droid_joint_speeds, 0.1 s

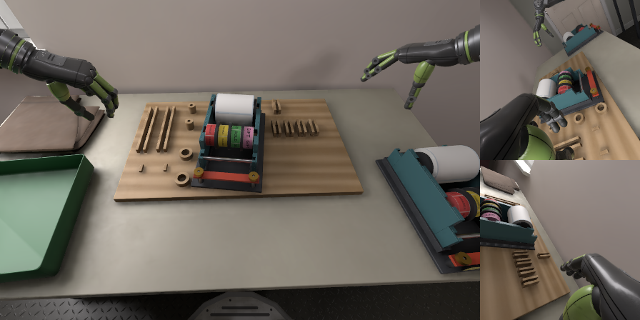R joints 83 62 -69 72 114 -67 -38, 569 -353 220, 6 19 -98, 71 68 17, 96, tips 15 -12 123, 21 106 124, 4 107 126, -12 107 121, -28 104 102. L joints 84 64 -71 81 125 -81 -60, 488 304 220, 1 -14 -99, -21 97 -14, 30, tips 15 -24 124, 24 -69 126, 6 -69 125, -10 -40 66, -21 -39 60. Torso joints 345. Base. Head 0 52. Camera 98 0 547, 62 0 -78, 0 -100 0

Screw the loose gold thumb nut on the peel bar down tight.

done
